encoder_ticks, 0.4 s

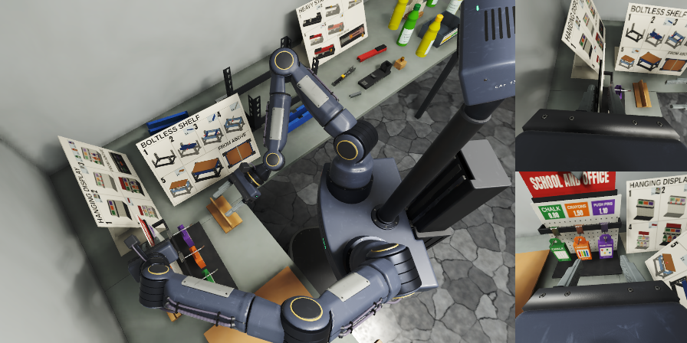R joints 43 56 54 132 6 -45 107, 506 -79 203, 81 44 -39, 48 -88 1, 71. L joints 12 53 34 56 -10 53 124, 694 77 311, 34 -63 -70, -88 -48 1, 24. Torso joints 575. Base. Camera 392 352 1149, -1 -50 -87, -100 8 -3
2536,2685,2659,3547,2119,1541,3267,71,2184,2649,2441,2688,1937,2650,3459,24,575,0,0,2048

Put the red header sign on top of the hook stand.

2537,2685,2659,3548,2119,1541,3267,71,2180,2627,2440,2682,1943,2675,3467,24,575,0,0,2048
